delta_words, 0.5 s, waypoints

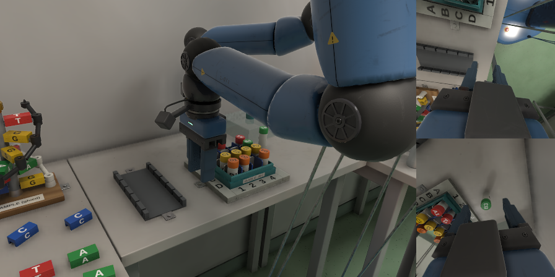R -22 357 896, 0 100 -1, -32 1 95, 75. L -5 339 579, 0 100 0, 55 0 -84, 38. Base. Camera 452, 1 42 91, 100 -3 0

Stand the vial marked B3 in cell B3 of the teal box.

R left 1 down 4 away 1 tipaway 0 L right 1 near 1 tipaway 0 B500500500
